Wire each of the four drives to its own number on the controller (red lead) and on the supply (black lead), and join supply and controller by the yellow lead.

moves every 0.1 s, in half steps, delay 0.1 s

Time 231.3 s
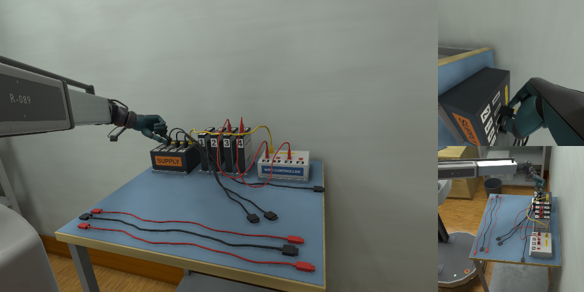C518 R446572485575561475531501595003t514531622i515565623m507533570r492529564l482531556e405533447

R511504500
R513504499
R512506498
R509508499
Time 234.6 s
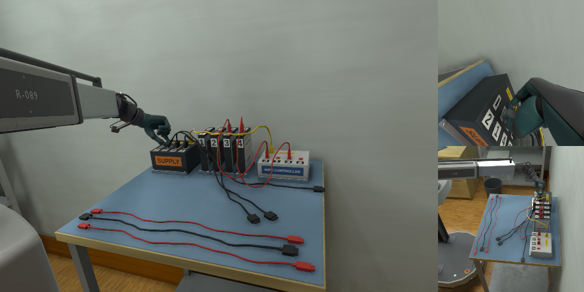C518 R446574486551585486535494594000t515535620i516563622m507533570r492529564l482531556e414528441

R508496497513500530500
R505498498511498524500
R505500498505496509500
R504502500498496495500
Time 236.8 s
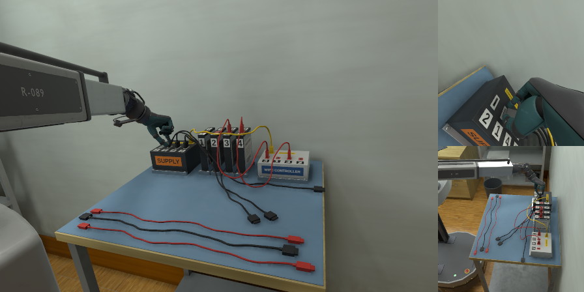C518 R446574485538592494533492594001t515533621i516566623m507533570r492529564l482531557e422524436

Rt500489501i499508501m499501510r500501506l500500509
Ri500504500m499502512l500501510
Rr499501503l501500506
Rt500498500m500502504r499501503l501501505
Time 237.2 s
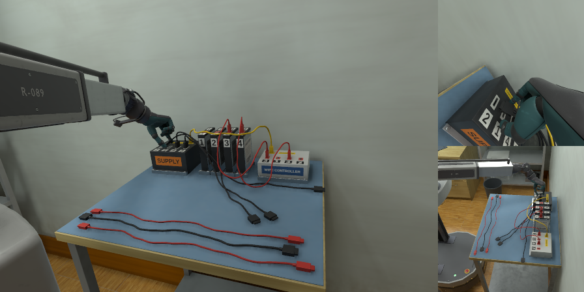C518 R446574485538592494533492594016t515523622i515573623m506535582r492530571l482531566e422524436

Rm500501503r499501503l501501504
Rm500501503r500501503l501501502
Rr500501503l501501502
Rm500501502r500500502l501501502
R504498500499500506500m500500501r500500502
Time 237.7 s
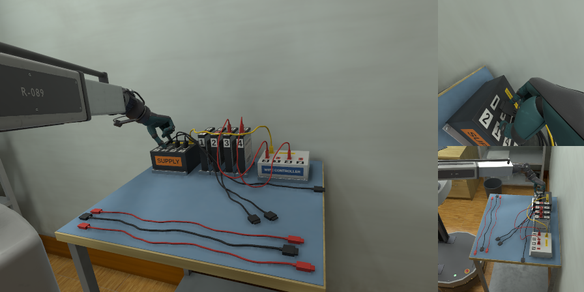C518 R446574485538592494533492594017t515522622i515573623m506536586r492532576l482532569e422524436

R509494499501500518500
R514492497503500528500
R519494495506500533500
R522494494506500533500
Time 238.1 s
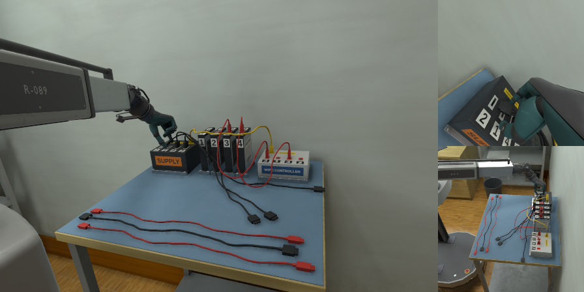C518 R447574485527596495534495594017t515522622i515573623m506536587r492532578l482532570e428522435

R521496496504500530500
R514498497503500523500
hold
R503500499501500503500
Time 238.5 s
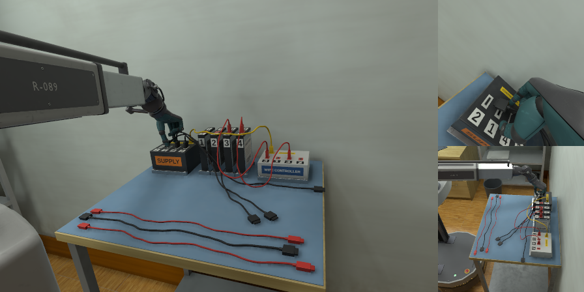C518 R450573484505600498535500594017t515522622i515573623m506536587r492532578l482532570e439519433

hold
hold
hold
R503498503508500508500
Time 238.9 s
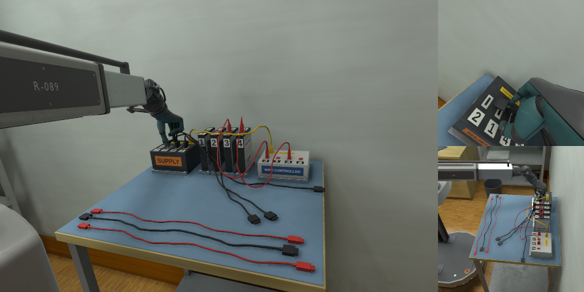C518 R450573484504600499535500594017t515522622i515573623m506536587r492532578l482532570e440519432

R503496508516498513500
R499498508519498517500
R493502506519500517500
R491502505516500513500
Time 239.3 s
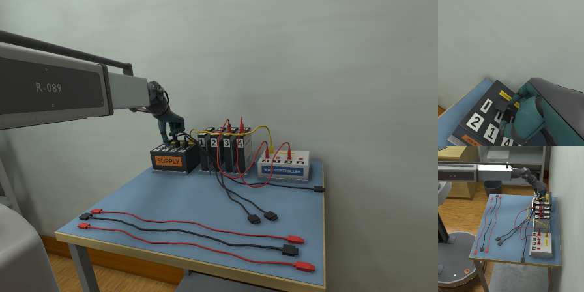C518 R450573486494599510534493594017t515522622i515573623m506536587r492532578l482532570e444522428

R494504504513500510500
hold
R500504500r499500501
Rl501501502
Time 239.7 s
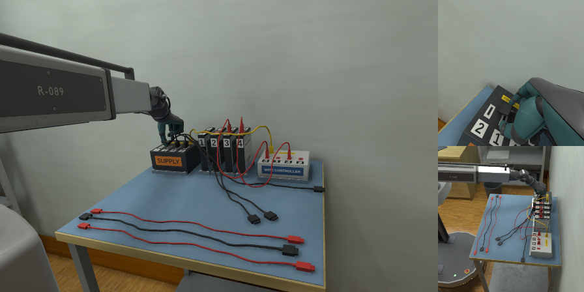C518 R448572487489598517535488593017t515522622i515573623m506536587r492531577l482532570e444523426

Rr499500502
hold
Rr500500502l501501502
hold
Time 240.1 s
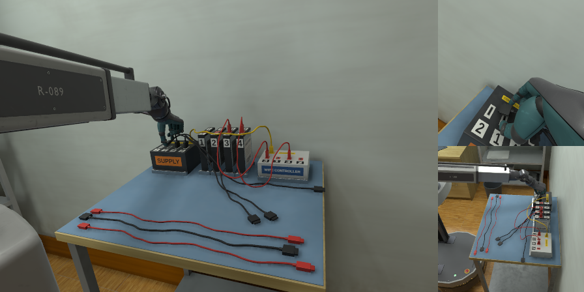C518 R448572486489598517535487593017t515522622i515573623m506536587r491531577l482532570e444523426

hold
R500508504t500503500i500498500r500500501l501500501
R499510506t500505500i500497500
Rl501500500
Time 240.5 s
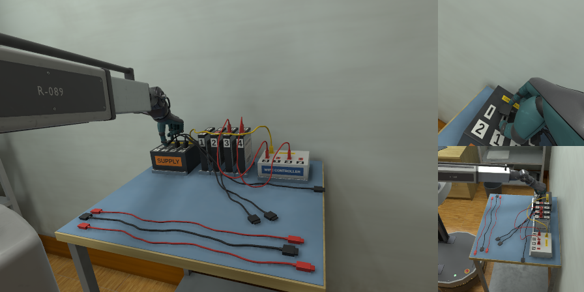C518 R448573487489598517535487593014t515524622i515572623m506536587r491531577l481532570e444524427

R503508503t500504500i500497500r500500501
R503506503t500504500i500497500l501501501
R501506503t500504500
Rt500504500i500497500r500501502
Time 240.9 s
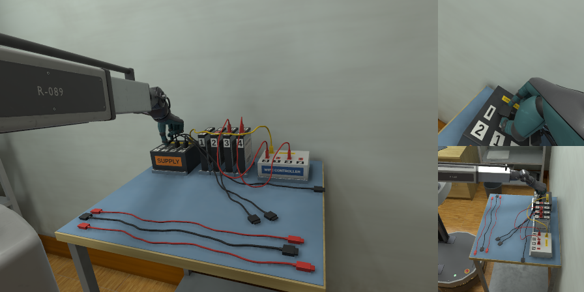C518 R448573487489598517535487593008t515529622i515568623m506536587r491531576l481532569e444524427

Rt500504500i500497500
Rt500504500i500496500
Rt500506498i500494499
Rt501515495i502484497m500499496r500499498l501500498
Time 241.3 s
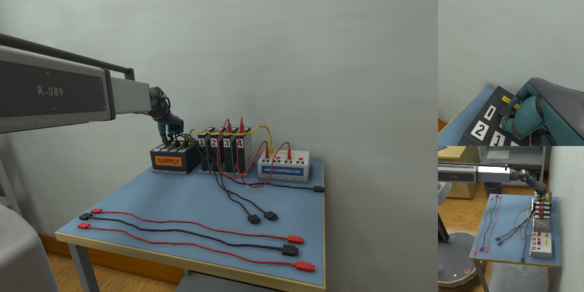C518 R448573487489598517535487593005t515531622i515567623m506536587r492531576l481532569e444524427

Rt503524490i504475493m500498496r500499496l502499496
Rt503524490i504475493m500498496r500499496
R499500502495498496500m500498496r500499496l502500496
R499494502491500490500t503523491m500498496r500499496l502500496
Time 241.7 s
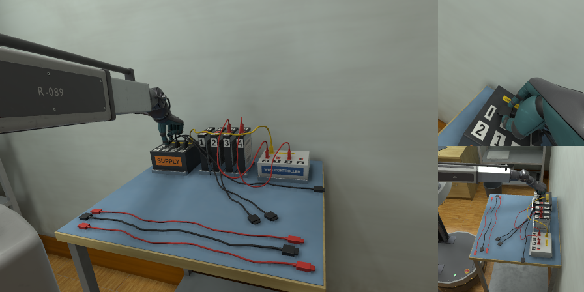C518 R448573487490598516534488593002t515532622i515565623m506534582r492530572l482531565e444523428

R500490500491502485500t503522491i504477493m500499496r500499496
R500488500491502485500m500499496r500499496l501500496
R500488500489500485500m500499496r500499496l501500496
R500490500487500484500m500499496r499500496
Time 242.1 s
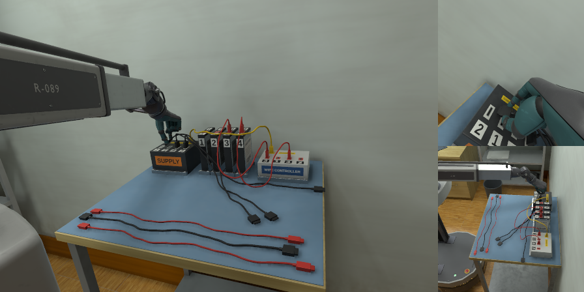C518 R448571487500600510534491593001t515532622i516565623m506533577r492529568l483531560e440521430

R500492500487502484500m500499496l500500497
R501496498488502482500i503478494m500500496r499500497
R501496498486502481500
R501496498486502481500
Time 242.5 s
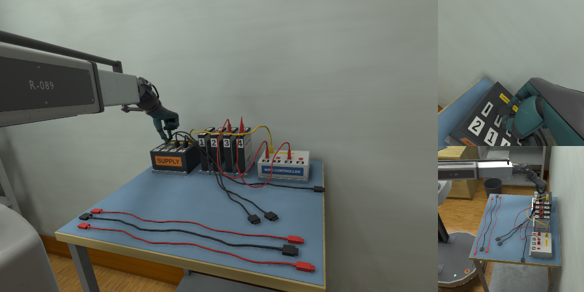C518 R448570487513599500534495594001t515533622i517566623m507532573r492528564l482531557e435518434

R499496497486502481500t503521492m500500498r500501499
R502496496486502481500
R501496498486500481500
R501498498488500482500
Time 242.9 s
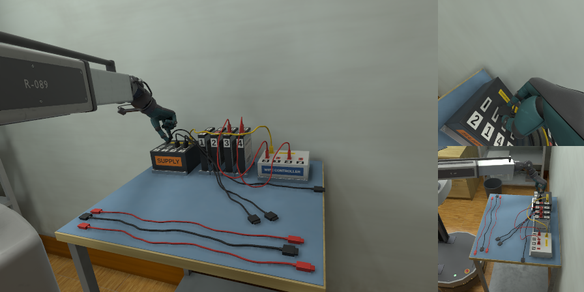C518 R448569486528596490535500594001t515533622i518566623m507532571r492529564l482531556e429517438

R501500498489502485500
R503502499492502488500
hold
R503502499
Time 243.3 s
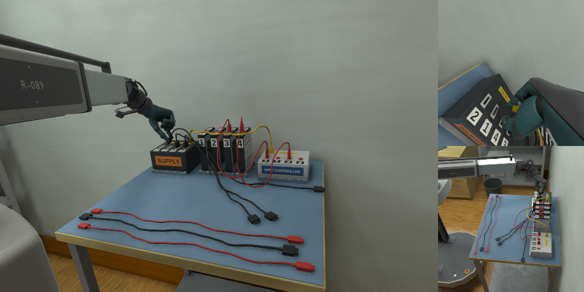C518 R448569485538591483536502593001t515533622i518566623m507532570r492529564l482531556e424518441

hold
hold
hold
R493504501500502489500
R487510501499506482500
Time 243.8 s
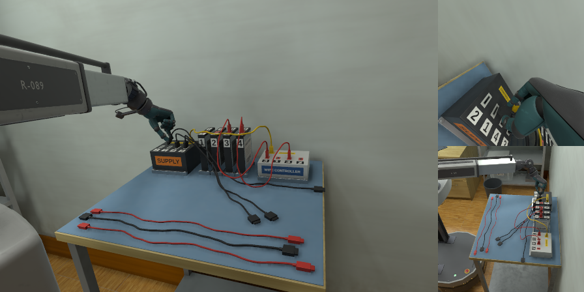C518 R448569485539591483537502593001t515533622i518566623m507532570r492529564l482531556e421519441

R494510499499504487500t504521491l501500501
R504508500
R512506498
R513506499
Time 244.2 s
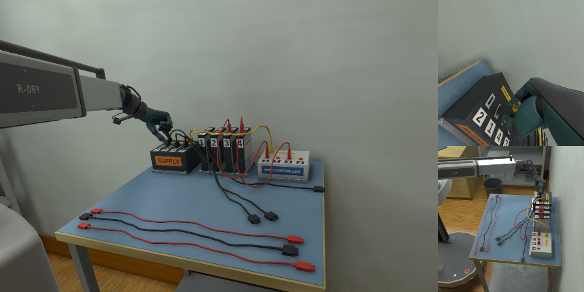C518 R448571485545587482539499592001t516533622i518566623m507532570r492529564l482531557e419522442

R511508500
R507508499
hold
hold
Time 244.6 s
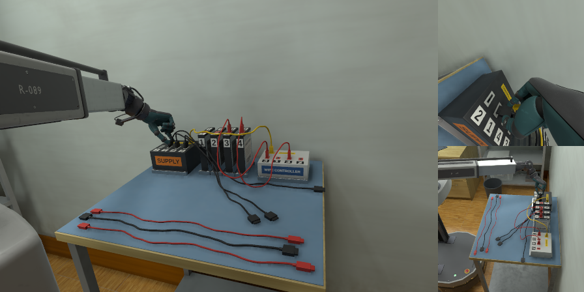C518 R449572484545587482538499592001t515533622i517566623m507532570r492529564l482531557e420523442

Rt505521492
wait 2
R497506503498502490500
R492506503496502479500
R490506502497502481500
